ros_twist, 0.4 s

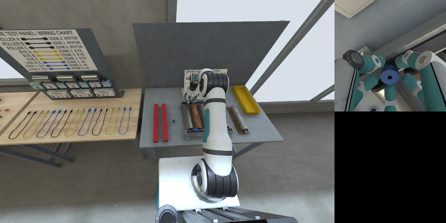R 718 -72 102, 0 0 -100, -100 -8 0, 36, tips 0 -26 147, 25 -8 147, 16 21 146, -15 21 146, -25 -8 146. Base. Camera 18 182 886, 60 -3 -80, -6 -100 0

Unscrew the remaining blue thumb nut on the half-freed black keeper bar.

twist: {linear: {x: 0.001, y: 0.000, z: 0.000}, angular: {x: 0.00, y: 0.00, z: 0.67}}
gripper: {position: 0.015}
thumb: {thumb_x: 0.000, thumb_y: 0.023, thumb_z: 0.000}
index: {index_x: -0.023, index_y: 0.008, index_z: 0.000}
middle: {middle_x: -0.018, middle_y: -0.023, middle_z: 0.000}
ring: {ring_x: 0.013, ring_y: -0.020, ring_z: -0.002}
little: {little_x: 0.026, little_y: 0.009, little_z: 0.000}
cmd_vel: {linear: {x: 0.000, y: 0.000}, angular: {z: 0.000}}
